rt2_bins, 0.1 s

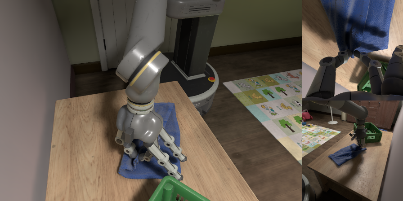R 475 656 63, 7 4 -100, -74 67 -2, 3, tips 0 -15 177, 30 122 159, 0 12 180, -30 125 157. Camera 561 939 534, -29 -68 -67, -93 37 3

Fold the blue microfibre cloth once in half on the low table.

0 128 128 128 128 128 128 255 128 131 126 128 125 131 128 124 125 128 125 131
